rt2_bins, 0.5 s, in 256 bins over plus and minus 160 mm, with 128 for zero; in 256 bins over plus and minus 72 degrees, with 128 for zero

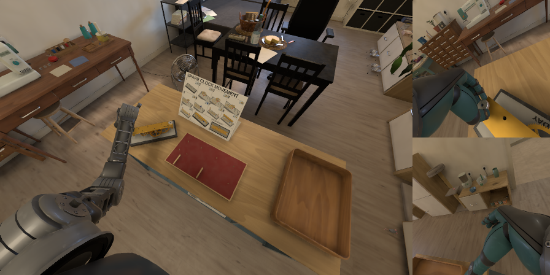R 255 -553 293, 78 25 -57, 9 -95 -29, 96, tips 15 -12 123, 21 106 124, 4 106 125, -13 107 122. L 326 700 92, 0 0 -100, 43 -90 0, 19, tips 16 -30 124, 24 -63 125, 6 -64 125, -10 -41 65. Base. Head 36 59. Camera 215 40 786, 42 31 -85, 59 -81 0

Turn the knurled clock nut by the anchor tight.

0 128 128 128 128 128 128 0 128 128 128 128 128 128 128 128 128 128 128 128 127 129 127 128 128 28 249 129 119 124 128 134 126 127 133 126 128 128 125 128 128 128 128 128
